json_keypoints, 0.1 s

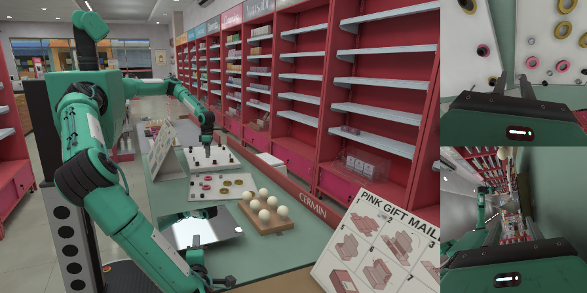R 414 -483 68, 12 99 -10, 2 -10 -99, 55. L 545 213 124, 0 0 -100, -28 -96 0, 30. Base. Camera 371 -1176 618, 16 94 -30, 98 -18 -2
{"right": {"points": [400.0, -602.0, 80.0, 413.4, -479.6, 105.7, 415.0, -487.1, 31.2]}, "left": {"points": [545.4, 213.6, 244.4, 538.2, 189.3, 124.5, 552.1, 237.3, 124.3]}, "base": [0.0, 0.0, 0.000]}

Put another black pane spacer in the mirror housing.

{"right": {"points": [399.9, -602.0, 80.1, 413.4, -479.7, 105.8, 414.9, -487.2, 31.3]}, "left": {"points": [538.2, 164.4, 243.6, 532.1, 137.5, 123.9, 544.1, 189.0, 123.4]}}
